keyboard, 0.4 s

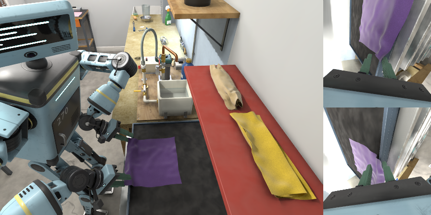R -143 712 354, 64 70 32, -63 71 -32, 30. L -157 713 574, 81 58 5, -58 81 -3, 30. Base. Camera 746, 0 67 74, 100 0 0

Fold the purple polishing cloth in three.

R> d5 r1
